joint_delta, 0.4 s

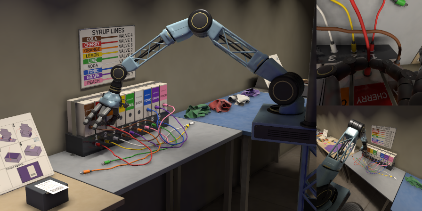R joints 9 52 24 79 -18 39 -56, 916 114 144, 23 14 -96, 27 94 21, 1, tips 0 -15 158, 30 111 167, 0 10 160, -30 116 164. Torso joints 583. Base. Camera -77 2043 781, 34 -91 -24, -94 -35 0

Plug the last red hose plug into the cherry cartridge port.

R501495500506500491502507t500495499i500512491m500507499r500508494 B500500499
